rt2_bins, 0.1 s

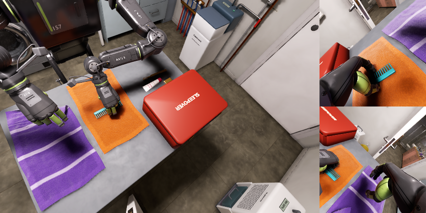R 420 -212 196, 0 1 -100, 98 18 0, 40, tips 15 20 124, 24 74 125, 7 74 125, -10 40 66, -21 39 60. L 411 -34 22, 0 0 -100, -100 4 0, 35, tips 15 -20 124, 23 -69 126, 7 -69 126, -10 -43 56, -22 -42 51. Base. Camera 754 -138 737, -26 39 -88, 62 77 16

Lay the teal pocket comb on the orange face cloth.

0 128 128 128 128 128 128 148 128 128 128 128 128 128 128 128 128 128 128 128 128 128 128 128 128 128 128 128 128 145 128 128 128 128 127 128 128 127 128 128 128 128 128 128 128 128 128 128
